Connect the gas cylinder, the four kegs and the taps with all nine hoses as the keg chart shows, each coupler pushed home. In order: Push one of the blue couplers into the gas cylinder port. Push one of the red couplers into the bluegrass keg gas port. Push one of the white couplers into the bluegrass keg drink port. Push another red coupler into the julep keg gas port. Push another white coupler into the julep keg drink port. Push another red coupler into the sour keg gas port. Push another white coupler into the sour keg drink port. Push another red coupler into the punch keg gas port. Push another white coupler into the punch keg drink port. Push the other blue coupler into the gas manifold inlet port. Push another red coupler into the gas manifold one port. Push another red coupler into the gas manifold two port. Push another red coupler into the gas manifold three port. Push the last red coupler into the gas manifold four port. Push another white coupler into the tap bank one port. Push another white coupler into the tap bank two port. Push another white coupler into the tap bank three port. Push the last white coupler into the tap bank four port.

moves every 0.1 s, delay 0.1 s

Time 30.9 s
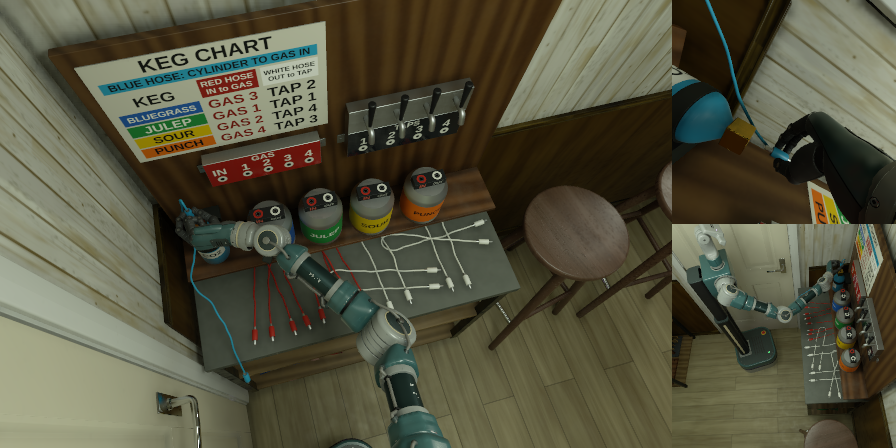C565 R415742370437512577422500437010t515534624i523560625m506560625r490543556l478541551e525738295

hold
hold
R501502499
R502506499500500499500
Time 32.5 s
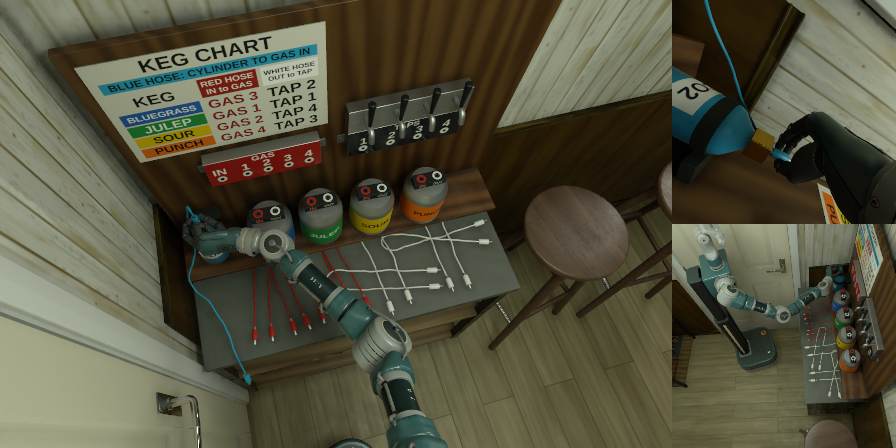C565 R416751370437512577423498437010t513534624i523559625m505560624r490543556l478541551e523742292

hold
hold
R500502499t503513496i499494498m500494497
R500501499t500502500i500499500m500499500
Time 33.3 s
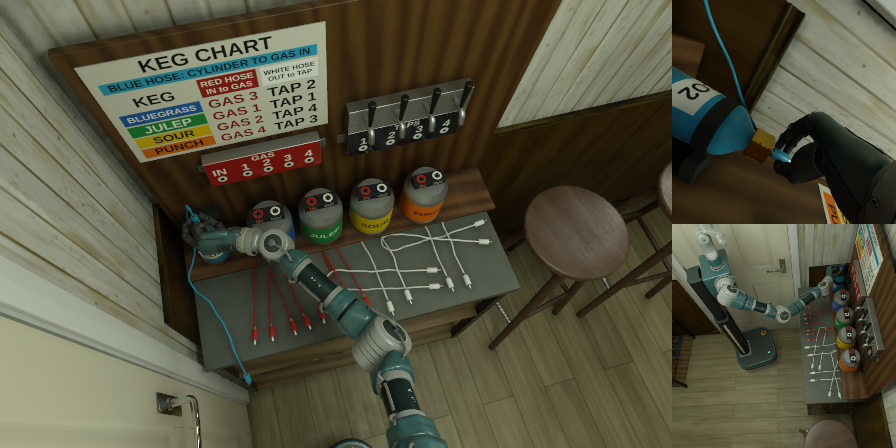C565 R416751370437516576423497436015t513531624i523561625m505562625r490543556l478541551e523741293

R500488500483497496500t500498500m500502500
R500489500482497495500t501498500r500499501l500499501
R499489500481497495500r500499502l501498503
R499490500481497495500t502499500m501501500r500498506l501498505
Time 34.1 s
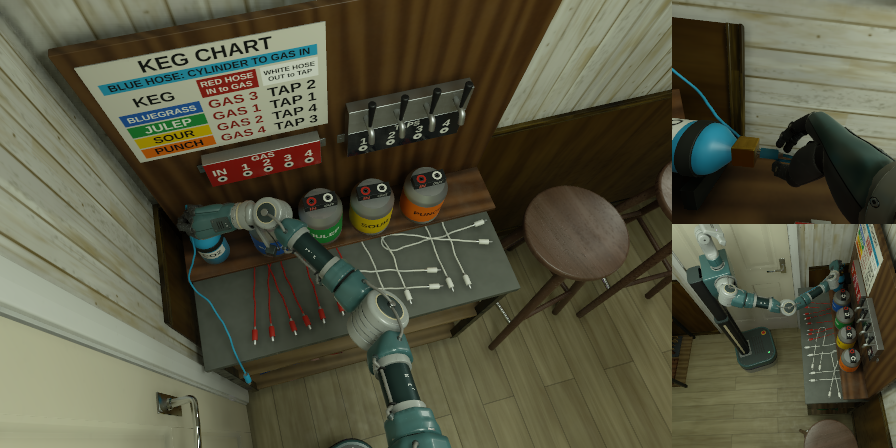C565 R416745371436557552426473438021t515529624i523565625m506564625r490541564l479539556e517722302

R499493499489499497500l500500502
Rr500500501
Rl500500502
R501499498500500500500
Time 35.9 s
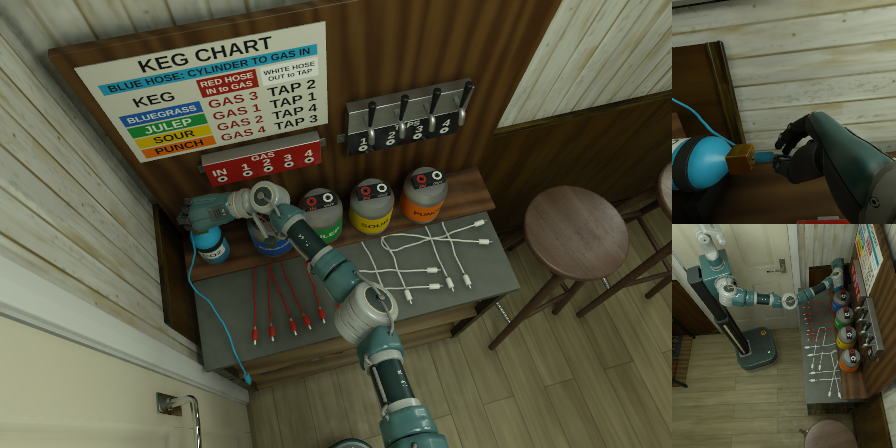C565 R416744371437564545426469440008t515535625i524558625m506557626r490540566l478539559e514718303

Rt500505500i500495500m500494500
Rt500500499i500495500m500493499
Rt500500499i500495500m500493499
Ri500494500m500492499
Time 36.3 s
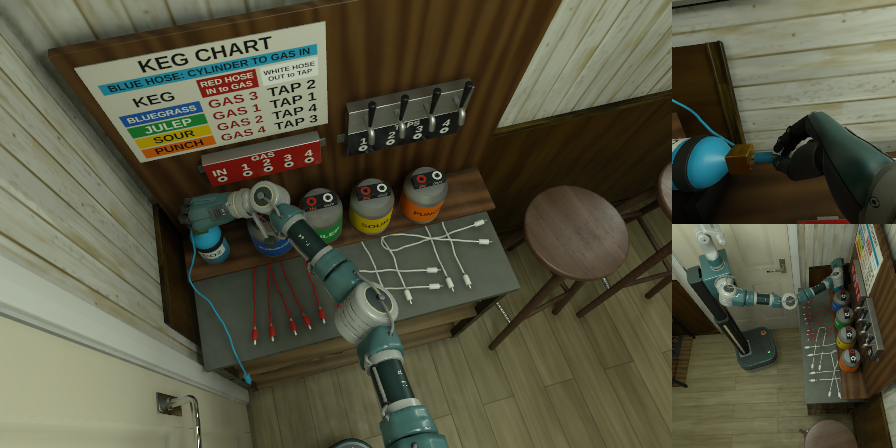C565 R416744371437564545426469440004t515534625i524553626m507552626r490540566l478539559e514718303

Ri500494499
Ri499497499m500497498
Rt501512498i498497499m499495497r500500499l501500499
Rt502519495i498495498m499492495r500500497l501500497
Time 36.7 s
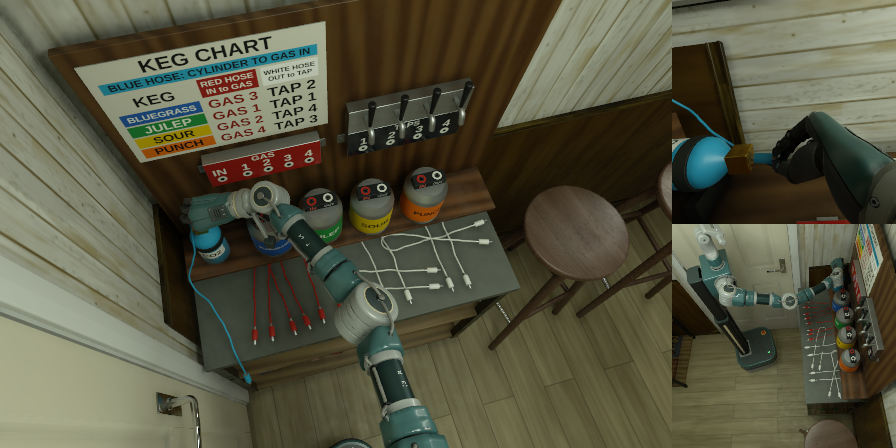C565 R416744371437564545426469440001t515534625i523549625m507550626r490540565l479539559e514718303

Rt502523492i498492496m498489494
Rt502521493i498492497r500500497
Rt501514495i499495498m499491496r500500497l501500498
Rt502510497i499498499m501493497l500500498
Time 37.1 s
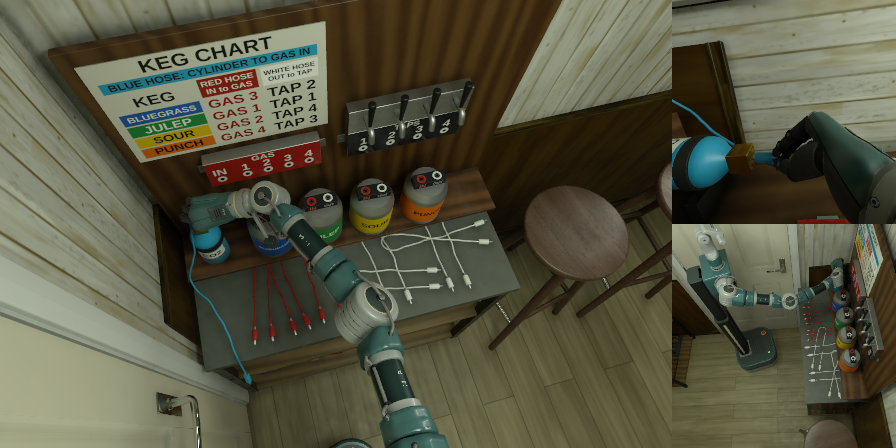C565 R416744371437564545426469440000t514535625i523546624m505550626r490540562l479539556e514718303

Rr500501497l500501498
R500501498m499493497
hold
R501502498r499500500
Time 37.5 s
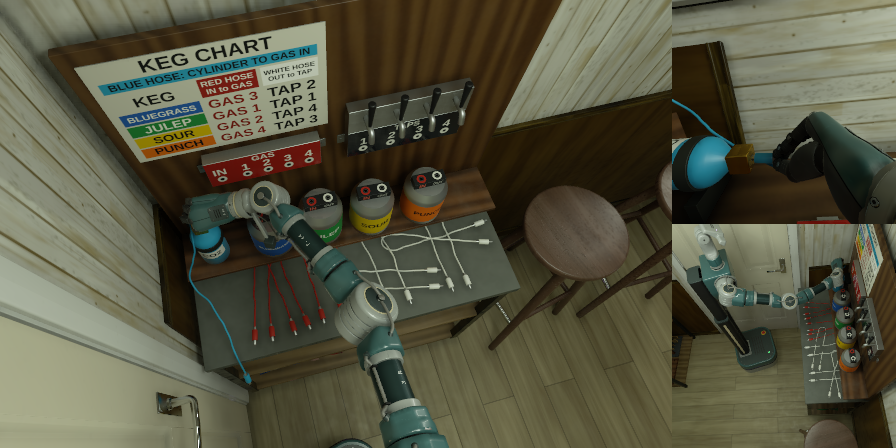C565 R416744371437564545426469440000t514534625i523545624m506550626r490541559l479540554e514718303

R502504498r500500501l500500501
R502506498
R501510498t502512497r500500501
R501513498t502514497i500499500m499493497
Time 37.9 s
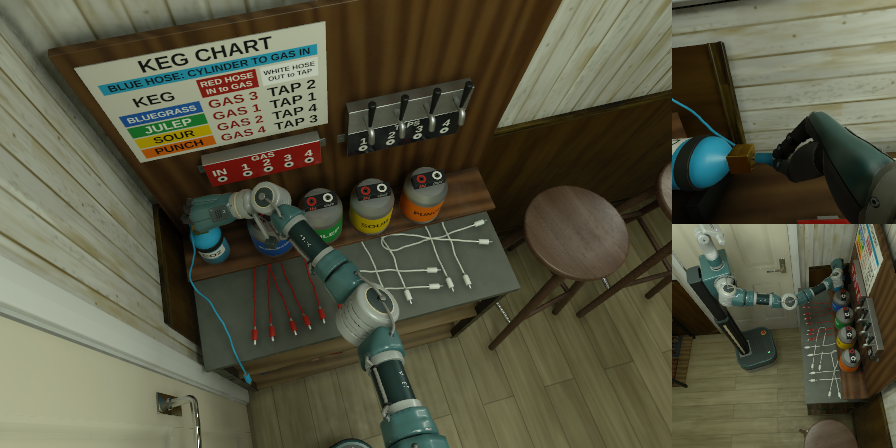C565 R416744371437563545426469440000t514534625i523545624m506549626r490541561l478540555e514718303

R501515499t502515496m499492497
R500517499t502516495i499498499m499492496r500501499l500500499
R500519500
R500520500t502511497i500499500m500493497
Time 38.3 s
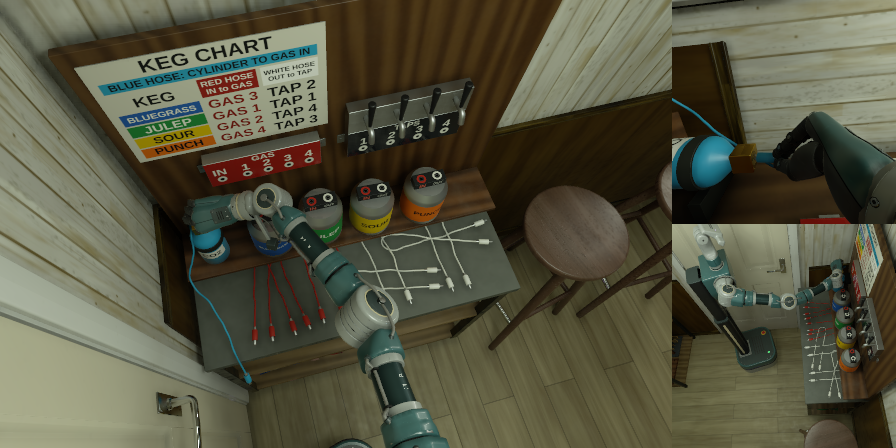C565 R417745370436562545427468440000t513535625i522545624m506549626r490542560l478540554e513719302

R501521500l501500500
R500519501r500499501l501500501
R501513501
R500510501
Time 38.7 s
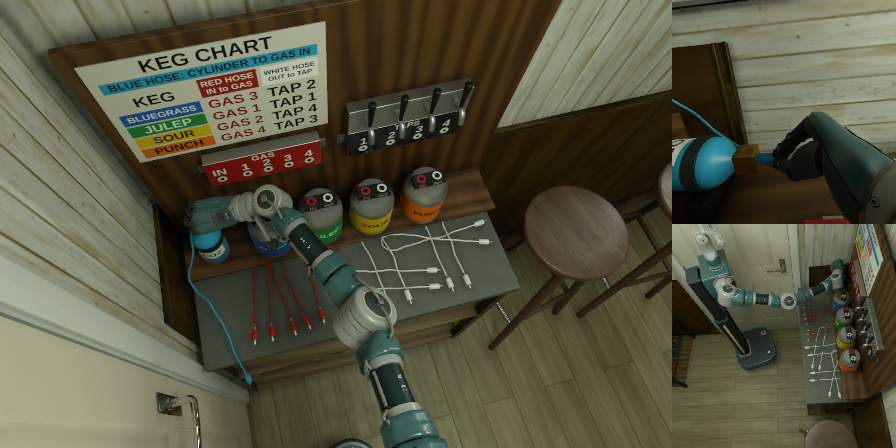C565 R416746370436562545427468440000t514535625i523545624m507549626r490541561l479540555e513719302

R500506500
R500504500
hold
hold
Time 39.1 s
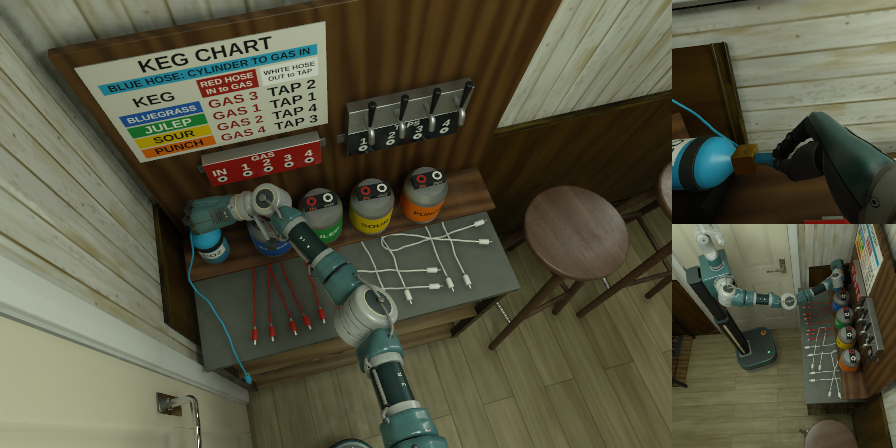C565 R416746370437563545426469440000t514535625i523545624m507550626r490541561l479540555e513719302

hold
R501504499
R500503499t501509498i500502501m499497498r500500501l500500501
R500501499t501501498i501511502m499507499r500500502l500500502
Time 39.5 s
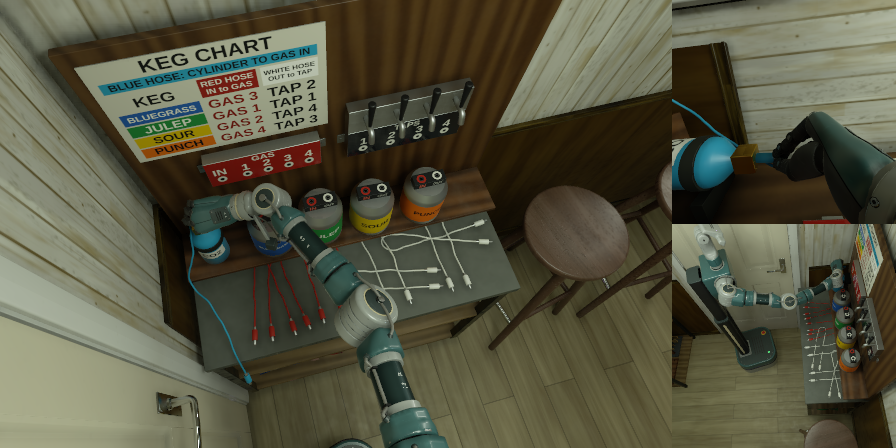C565 R416746371437563545426469440000t514535625i523546624m507550626r490541561l479540555e514719302

R501500497t501493499i502518502m499516499r500498503
R506500491t501491499i501517501m500516499r500499503l500500502
R513500483t500491500i500516499m500513499l500500502
R525498474i499507499m500505500r500500502
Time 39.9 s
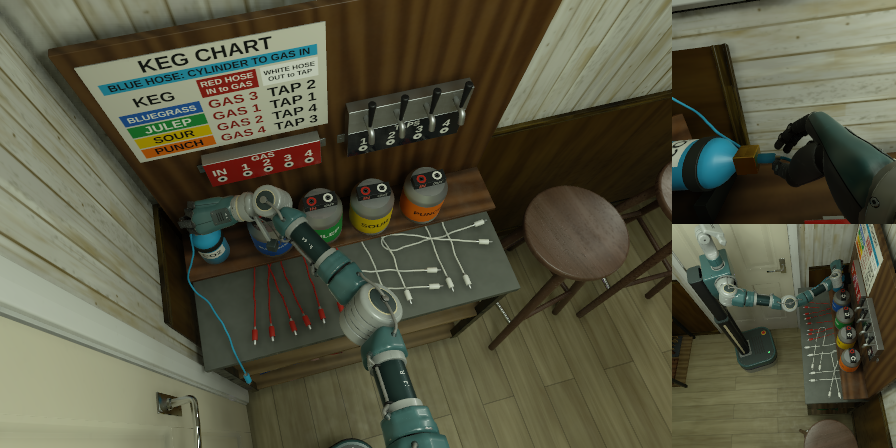C565 R418746368437564545426469440023t515528624i524564625m506567625r490540564l479540558e520722303

R533497466m500501500r500500502
R539495462l500499501e559515495
R540495460m500499500
R537499458499499500500r500501500
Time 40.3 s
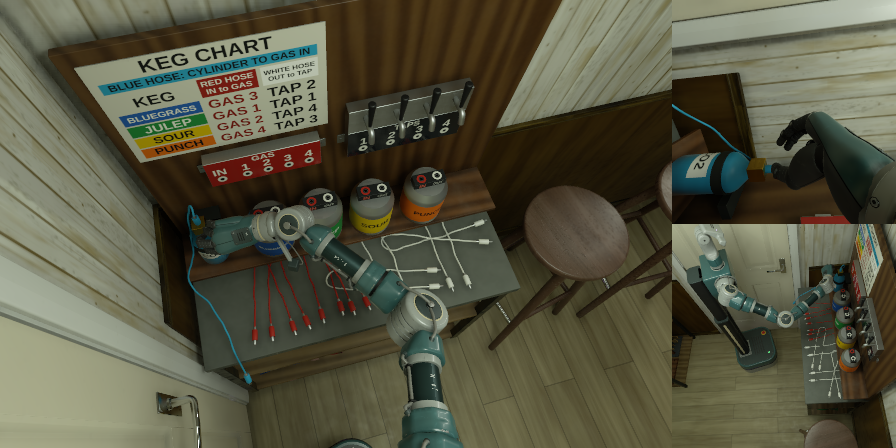C565 R436745352437563545426469440027t515526624i524567625m506568625r490540566l478539559e546728301

R532505456498498499500
R522516454497498499500
R513525455495498498500
R505530459491500495500
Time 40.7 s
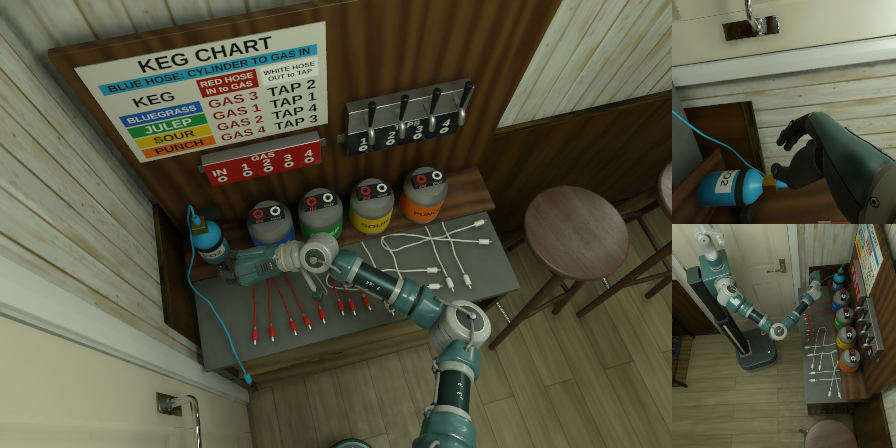C565 R444751335438566542426468440027t515526624i524567625m506567625r490540566l478539559e562729295

R501528466488502491500
R499524474486503489500
R498519481485504488500
R498515486485505488500
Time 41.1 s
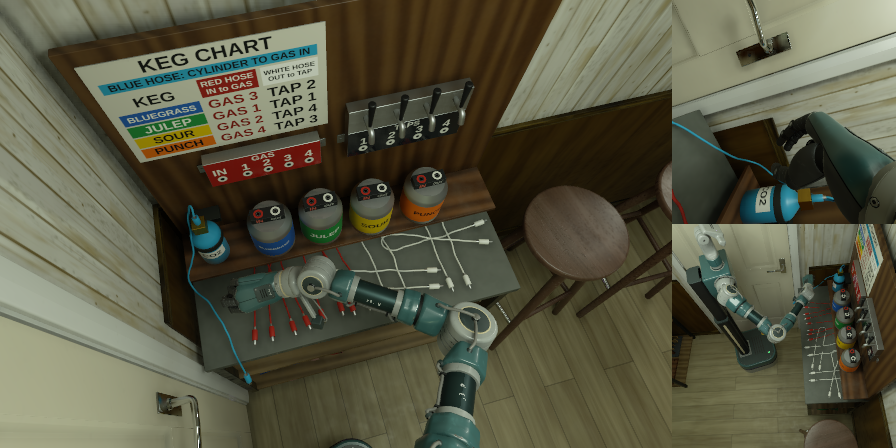C565 R444762323451583528418468451027t515526624i524567625m506567625r490540566l478539559e563727296

R498513488485505488500
R499511490485505488500
R498511491485505488500
R498511493485505488500
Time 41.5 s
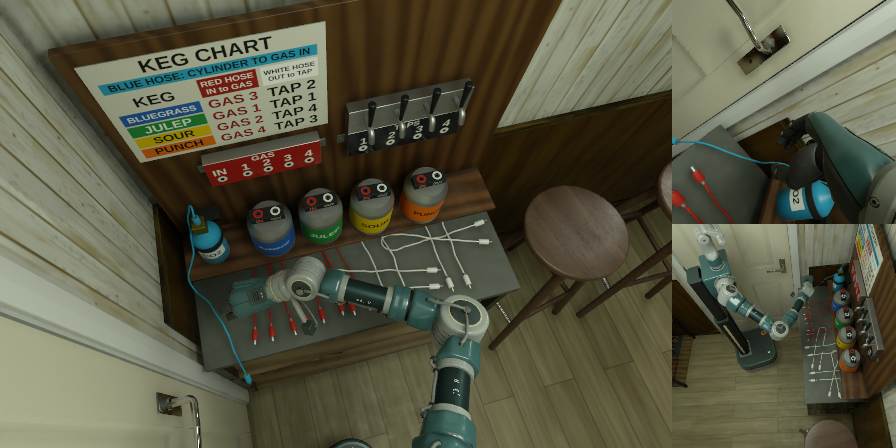C565 R444768319467594512410473464027t515526624i524567625m506567625r490540566l478539559e558725299

R498512493485505487500
R498513494486505487500
R498516495486506488500
R498522495486506488500
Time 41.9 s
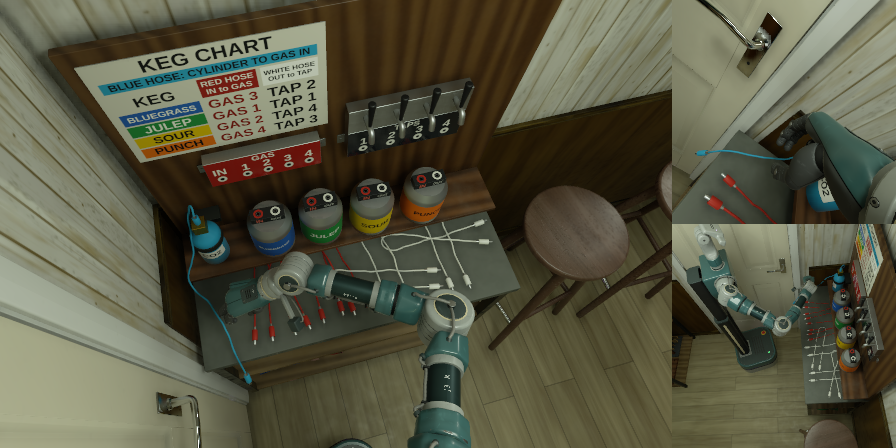C565 R444773317482598496405482475027t515526624i524567625m506567625r490540566l478539559e551724301

R498527495486505488500
R497536496486505488500
R497544498486505489500
R498551499489504490500
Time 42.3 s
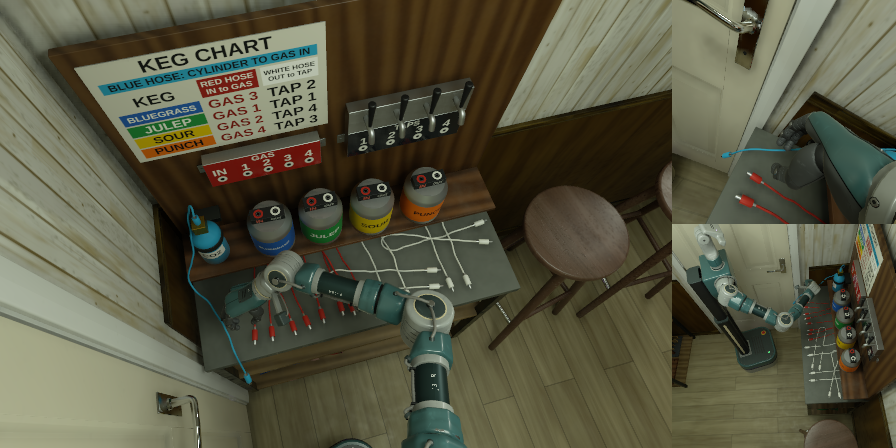C565 R444790316499596473401495486027t515526624i524567625m506567625r490540566l478539559e541729301

R498552501492503493500
R498544501495503495500
R499534501
R499518500500501499500
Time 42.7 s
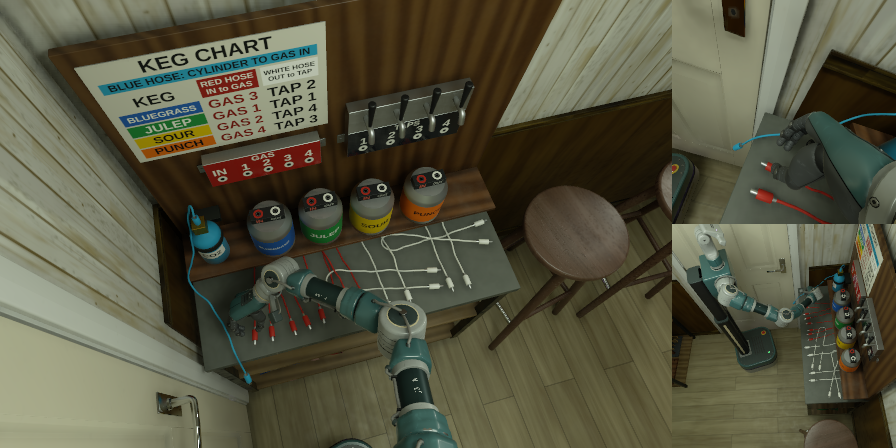C565 R443807316504594466401500489027t515526624i524567625m506567625r490540566l478539559e531736297

R500507500
hold
R500499499
R499500498501500500500
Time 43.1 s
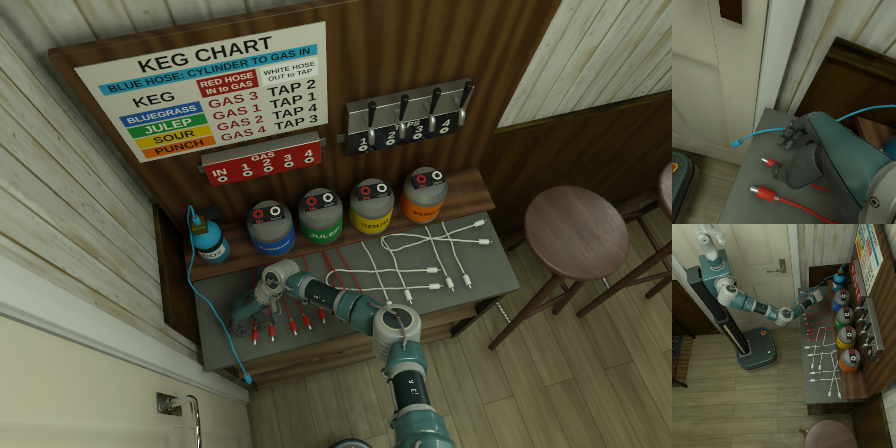C565 R443808316504594467401500489027t515526624i524567625m506567625r490540566l478539559e530736297

R500508498506500501500
R500517497512501501500
R501523496514501501500
R500525496513501502500
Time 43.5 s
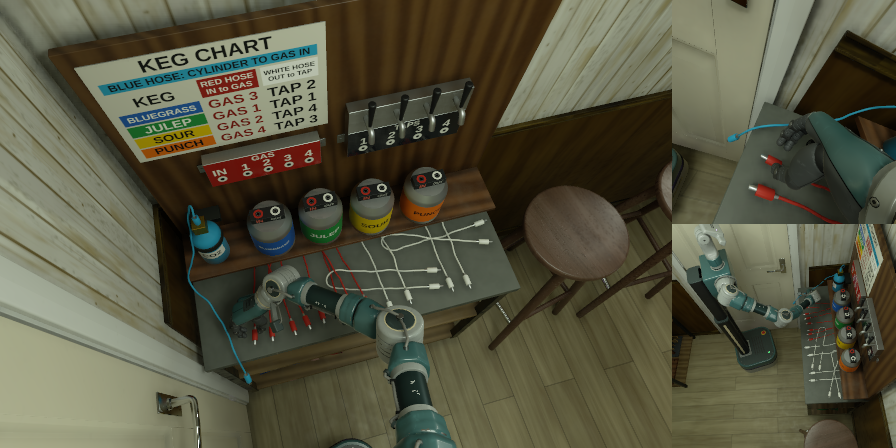C565 R443814316503598479401500490027t515526624i524567625m506567625r490540566l478539559e533738296

R499523497509501502500
R500519498505500501500
R500510499502500500500
hold
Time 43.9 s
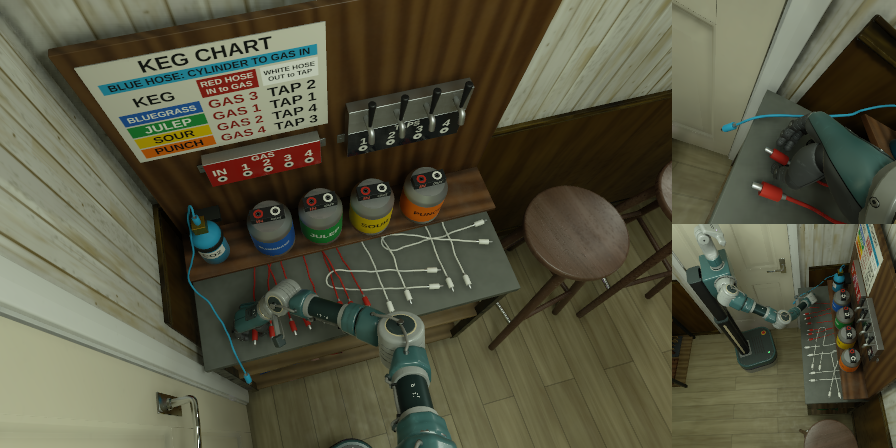C565 R443821316501599488400499490026t515526624i524567625m506566624r490540566l478539559e533741294

Rt500503500m500500501
Rt501510498i500497499m500497499r500500497l501500498
Rt501517496i499493499m499494499
R501504499t502525491i499489497m499489496l501501497
R501501498t502521492i499489497m499490497r500500497
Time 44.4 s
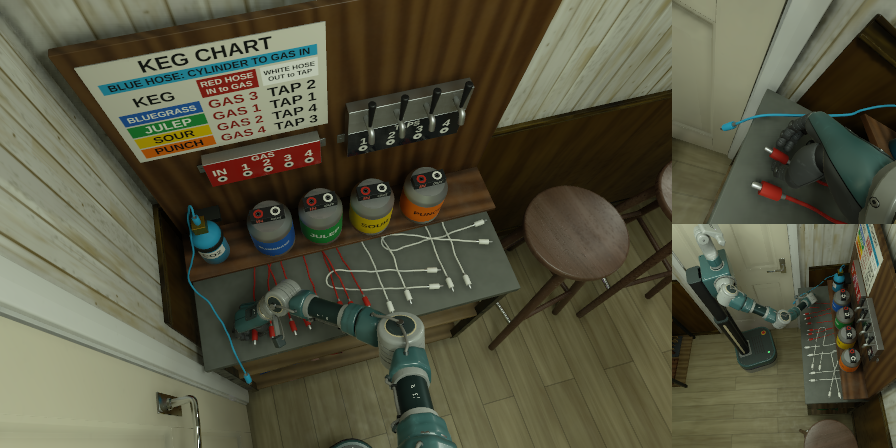C565 R443821316501599488400500490013t516536622i523564624m506563623r490540564l479539558e532741294

Rt502518493i499489497m500490498l500500498
R502500499r500500497l500500498
Rt501518493i498488497m500489497r500500497l500500498
Rt502520492i498488496m499488496l500501498
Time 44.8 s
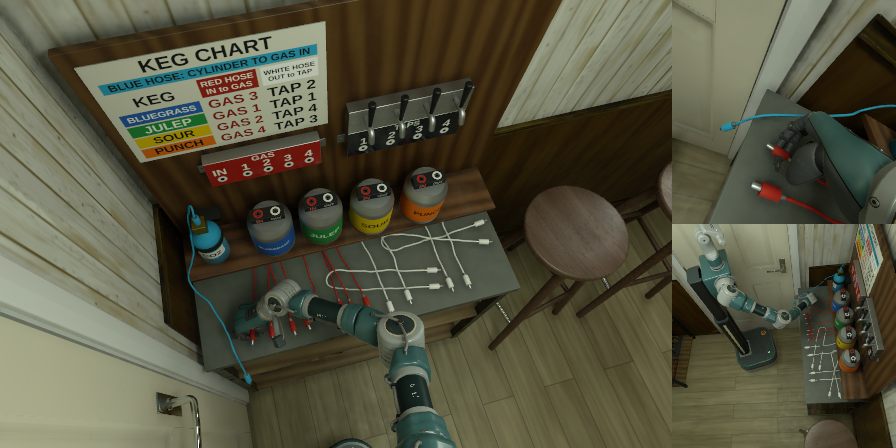C565 R443821317501599488400499490011t516536622i523562625m507561624r491540560l479540554e533741294

Rt502521492i498488496r499501497l500501498
hold
Ri499488496l500501498
Rt502522491r500501498
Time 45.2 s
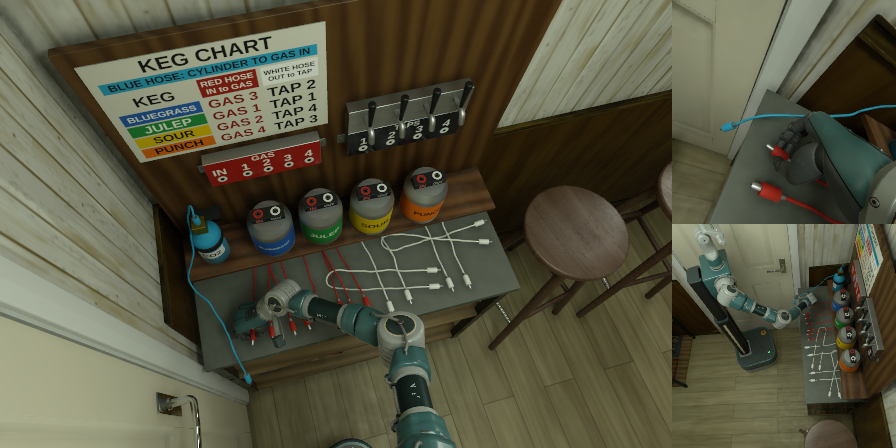C565 R443821316501599488400499490010t516536623i523562625m506561624r490541558l478541553e533741294

hold
hold
R502495499
R502489499
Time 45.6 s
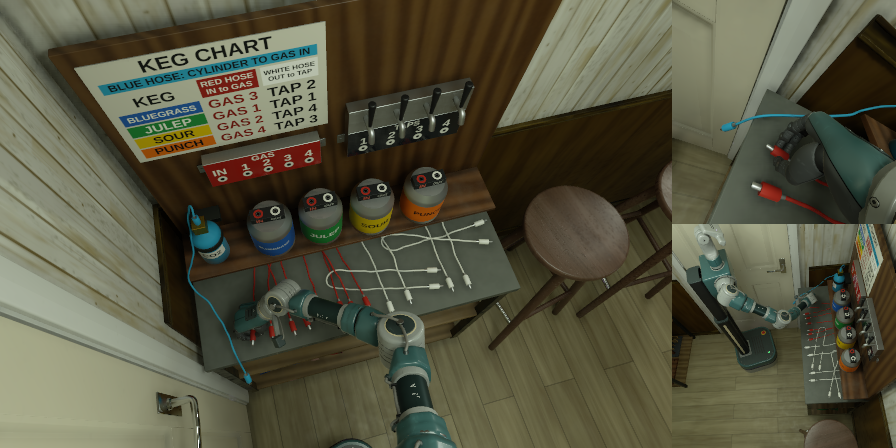C565 R443820316501599488400500490010t516536623i524562625m506561624r490542556l478542551e533740294

R501484499t501519493i498489497m500490496r500502499
R499484498t501514496i499492498m500492497
R500490498t501514495
R500496498
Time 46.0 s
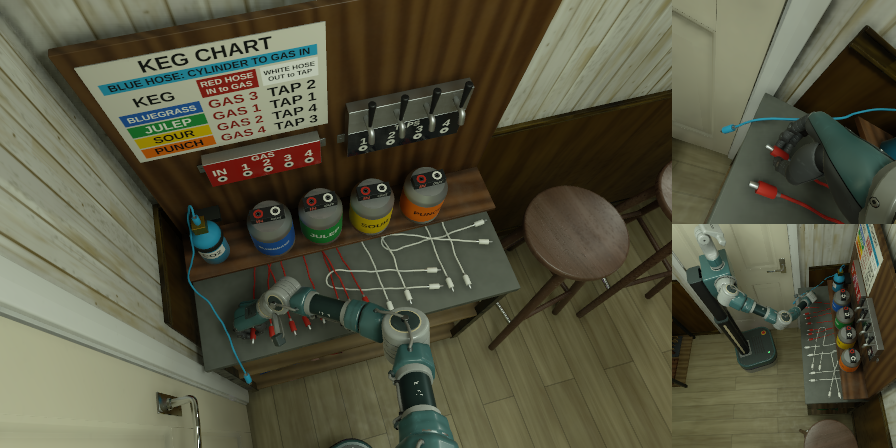C565 R443815316501599488400500491011t516535623i524561625m506561624r490543555l478542551e536738296

hold
hold
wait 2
R499500500
hold
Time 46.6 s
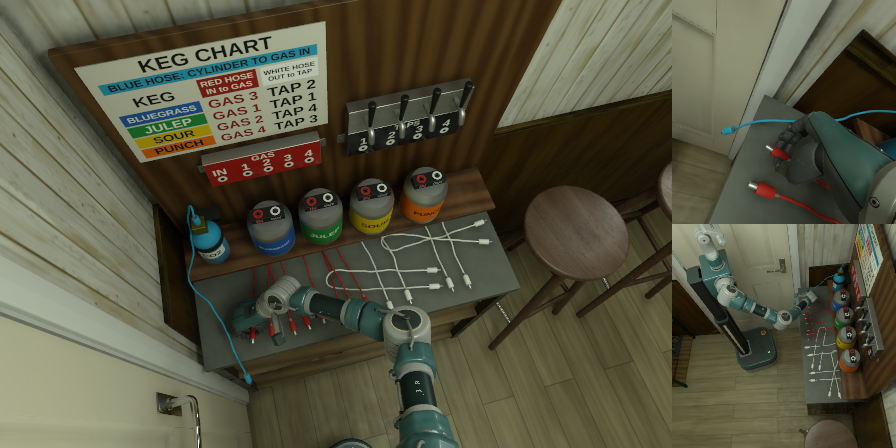C565 R443815316501599488400500491011t516535623i524561625m506561624r490544555l478542551e535738296

R499499499
hold
hold
R500489499501500501500
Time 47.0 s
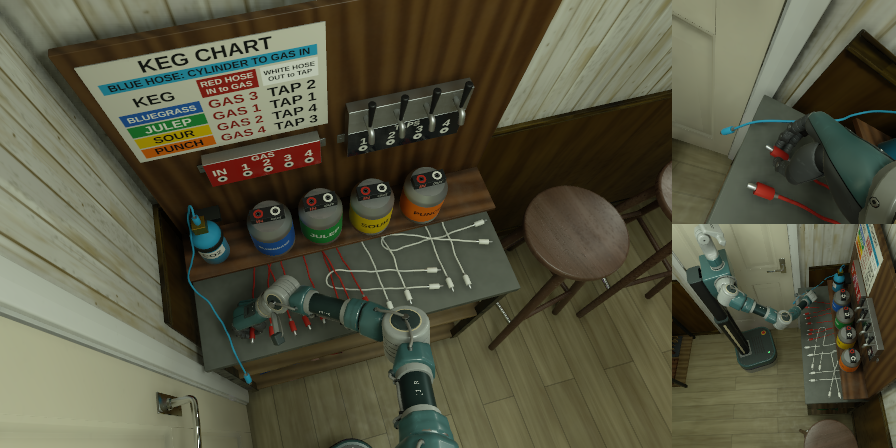C565 R443815317501599488400500490011t516535623i524561625m506561624r490544555l478542551e535738296

R501478499501500502500
R502468501503499507500
R504465502504498512500
R506468502506497516500
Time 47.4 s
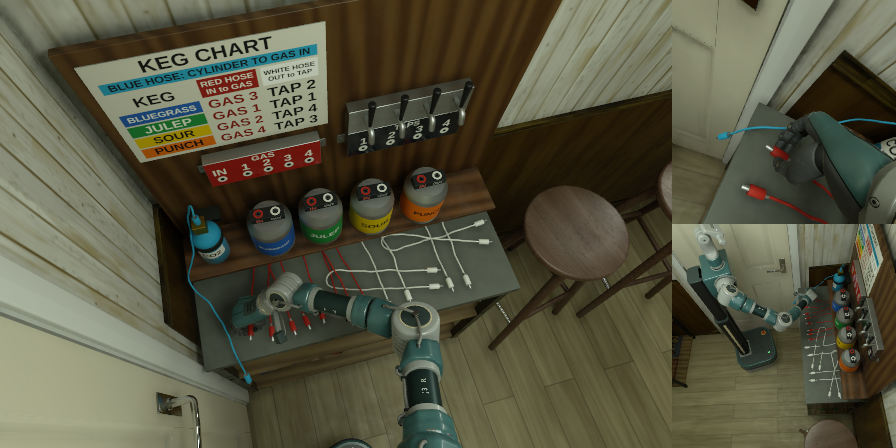C565 R443804317492599491401491489011t516535623i524561625m506561624r490544555l478542551e543734297

R506475502507497517500t502518493i498491497m499490496
R505481502508496517500t502520492i498490496m499489495
R504484501509495516500t502523490i498489496m499488494
R504485500511494515500t502520492i499490496m500490495
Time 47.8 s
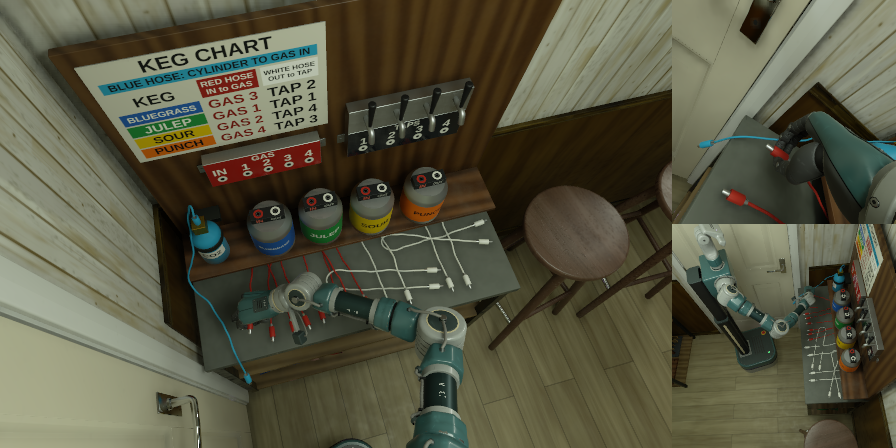C565 R445795319469595502406470481010t516535623i523561625m506560624r490544555l478542551e554736294

R504485499512493514500t502522491m500489495
R504486498513492513500t502519493i499491497m500491496
R503487497514491512500t501515495i499493498m499493497
R503488496514491511500t501515494
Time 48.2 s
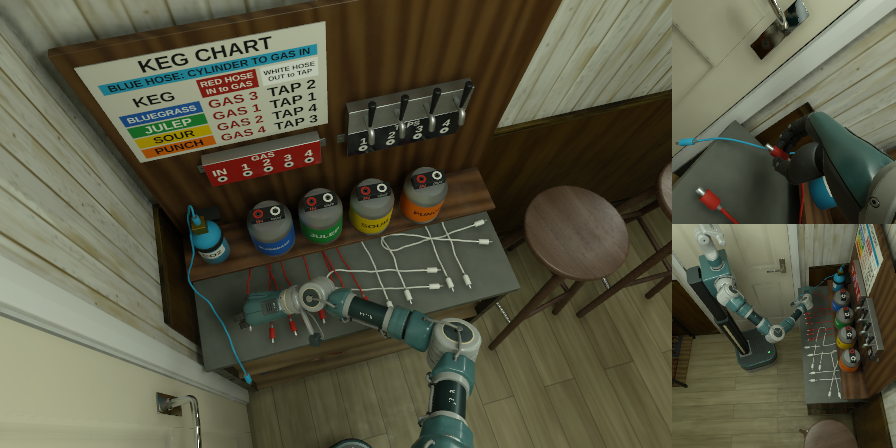C565 R446789319452586514416459464011t517535623i524561625m507560624r490544555l478542551e560741289

R502488496514491510500
R502489496515491510500
R502489496515490510500
R502490496515490509500
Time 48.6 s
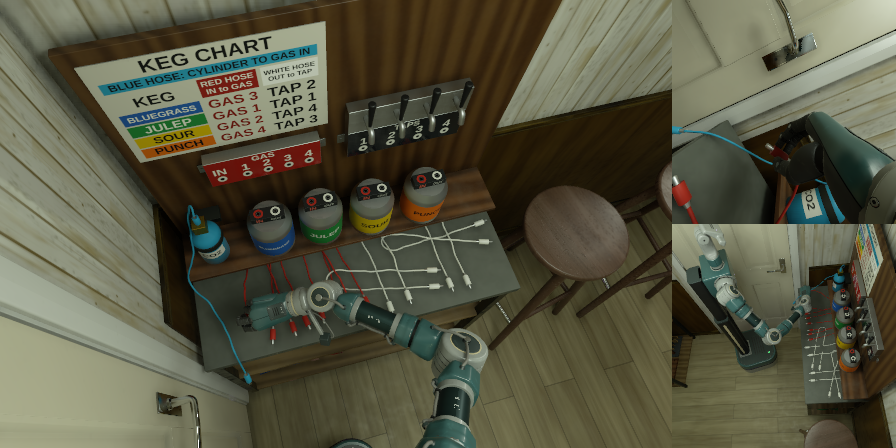C565 R447783318436573524430458443011t517535623i524561625m506560624r490544555l478542551e563745284

R502490497516491509500
R501490496516491509500
R502489496516491508500
R502485497516490508500
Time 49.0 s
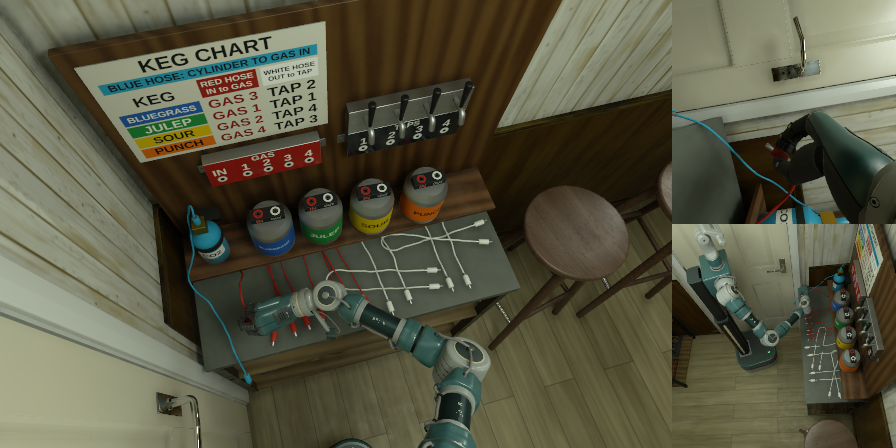C565 R447778318425559530443465425011t517535623i524561625m506560624r490544555l478542551e564747281

R503481498516490507500
R503475500516490507500
R504469501515491506500
R504464503514491504500
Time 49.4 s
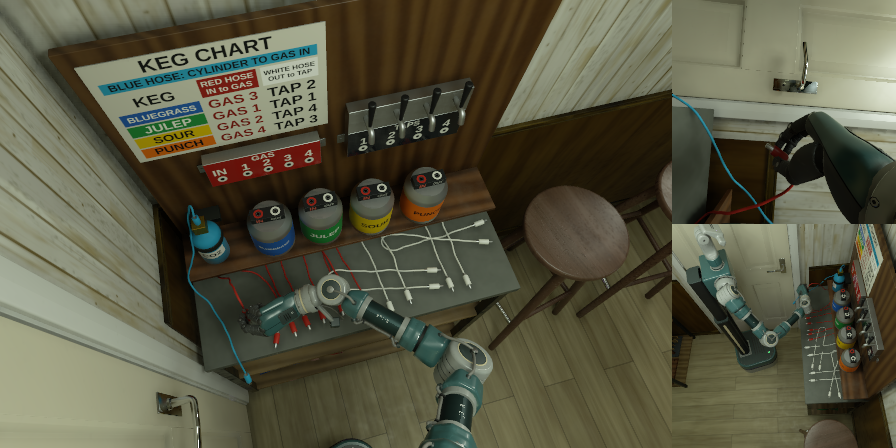C565 R448769318417546531455477413011t517535623i524561625m506560624r490544555l478542551e565746282

R504461503513492503500
R504459504511493502500
R505459504510494501500
R504459505508495500500
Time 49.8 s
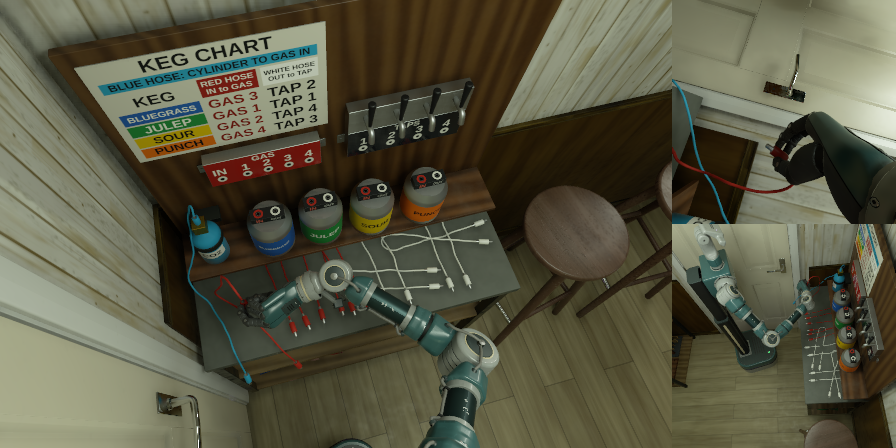C565 R450752320413539529465491407011t517535623i524561625m506560624r490544555l478542551e566740286

R504459505507495500500t499515494m500492496
R504459505507496499500
R504459505506497499500
R504459505506497499500
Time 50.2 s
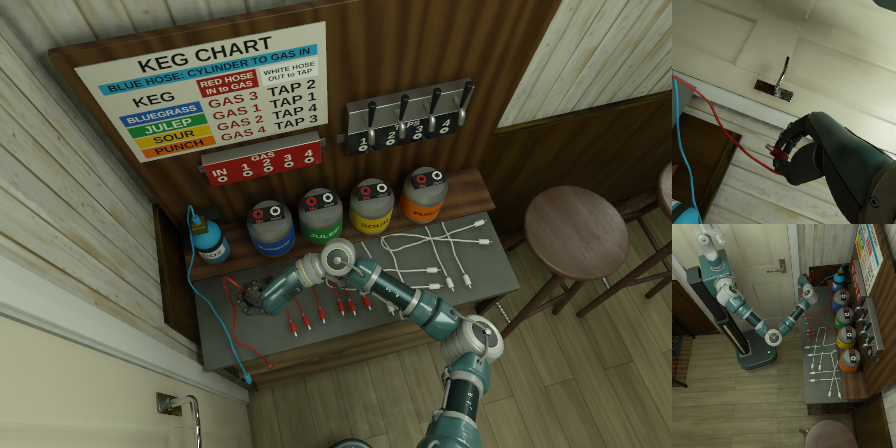C565 R452734323411537527471501404011t516535623i524561625m506560624r490544555l478542551e567732292

R504459505505497499500
R504459506505497498500
R504459506504498498500
R504459506504498498500
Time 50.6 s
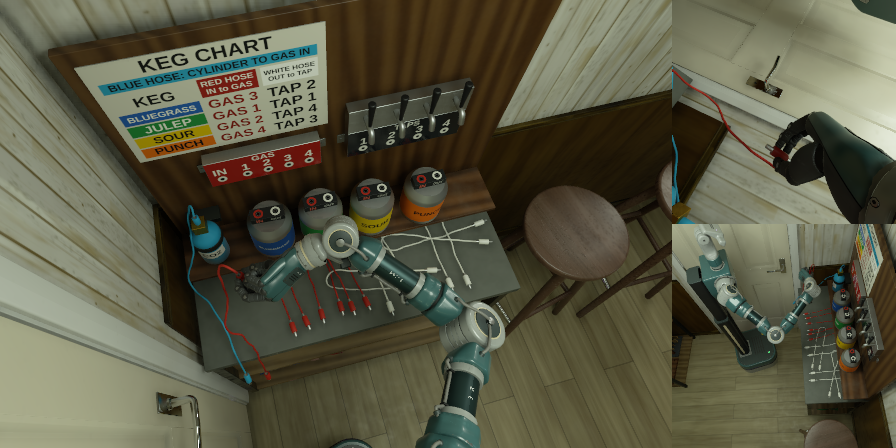C565 R454717326411538527475508404011t516535623i524561625m506560624r490544555l478542551e565724297

R504459506503498497500
R504459506503498497500
R504459505503499497500
R504459505503499497500
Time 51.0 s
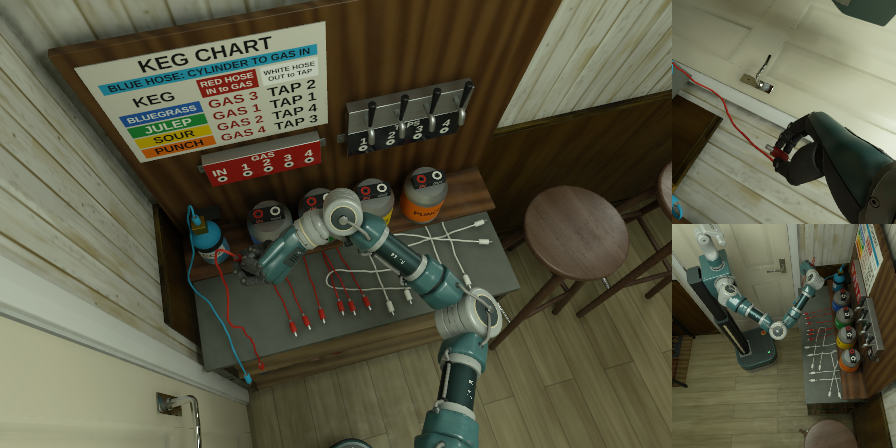C565 R456702329412540526477512403011t516535623i524561625m506560624r490544555l478542551e561715301

R504459505503499497500
R503459506503499497500
R503459506503500497500
R503459506503500496500
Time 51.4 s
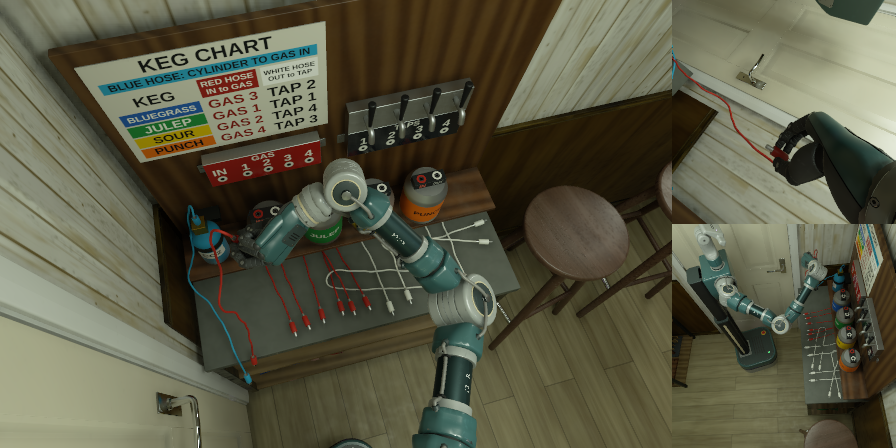C565 R458684332414544527479518404011t516535623i524561625m506560624r490544555l478542551e555704305

R504459506502500496500
R504461505502500497500
R503465504502500497500
R501478502
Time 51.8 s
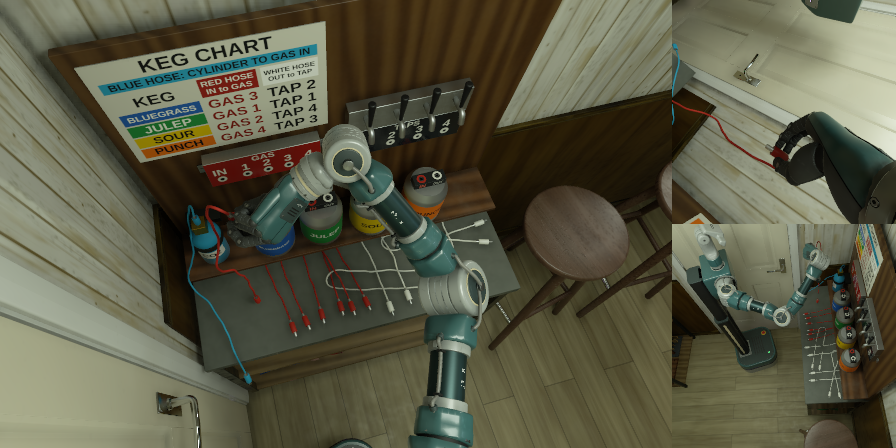C565 R460669335416547528480521404011t516535623i524561625m506560624r490544555l478542551e549693308

R500491500
Rt501516495
hold
hold
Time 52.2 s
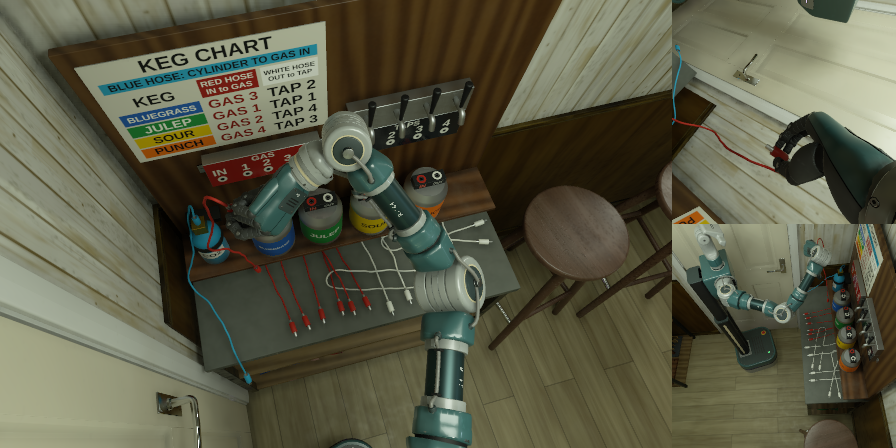C565 R460668335416547528480521404011t516535623i524561625m506560624r490544555l478542551e548691308

hold
hold
hold
hold
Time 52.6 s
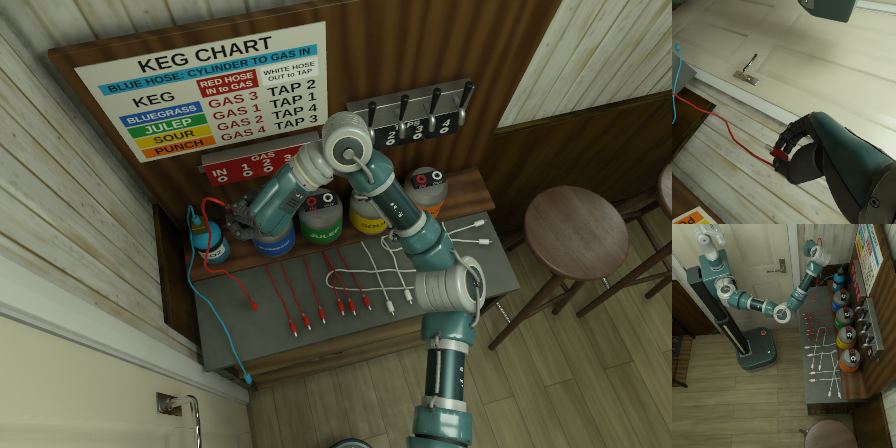C565 R460668335416547528480521404011t516535624i524561625m506560624r490544555l478542551e548691308

hold
hold
hold
hold
